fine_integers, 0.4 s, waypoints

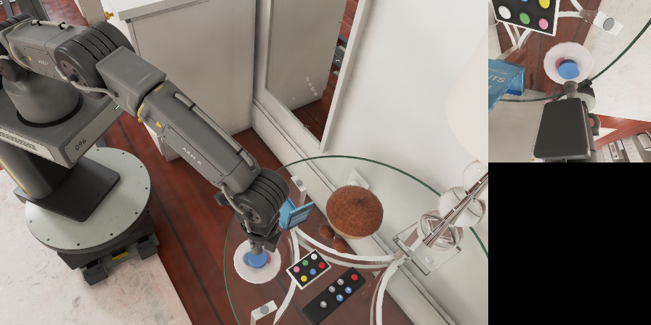R 690 -121 58, 0 0 -100, -4 -100 0, 40. Base. Camera 790 -421 741, -25 57 -78, 91 41 1
68976,-12132,5770,-31380,698,30,4000,0,0,0

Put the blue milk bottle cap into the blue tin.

69207,-11946,2615,-31394,687,15,4000,-2,3,-1
